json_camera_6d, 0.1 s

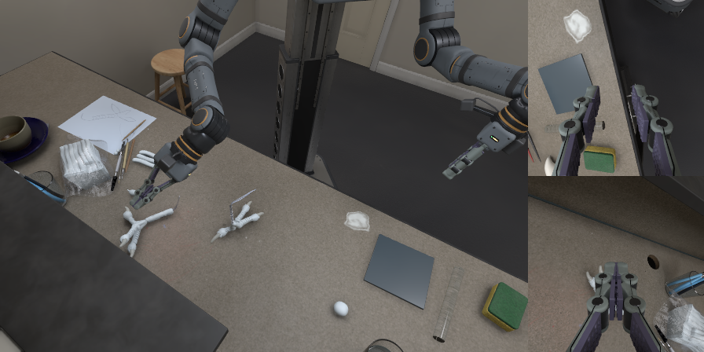R -274 54 674, -70 70 10, -71 -70 -8, 0. L 465 -20 744, -32 60 73, 68 -39 62, 36. Camera 1535, 2 -63 -78
{"right": {"position": [-0.274, 0.054, 0.674], "rotation": [-0.010, 0.128, -0.992, -0.711, -0.698, -0.083], "gripper": 0.000}, "left": {"position": [0.465, -0.020, 0.744], "rotation": [-0.657, -0.697, 0.288, 0.684, -0.390, 0.616], "gripper": 0.036}}

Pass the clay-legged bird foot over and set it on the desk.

{"right": {"position": [-0.244, 0.039, 0.702], "rotation": [-0.020, 0.231, -0.973, -0.787, -0.604, -0.127], "gripper": 0.036}, "left": {"position": [0.465, -0.020, 0.744], "rotation": [-0.657, -0.697, 0.289, 0.684, -0.389, 0.617], "gripper": 0.036}}
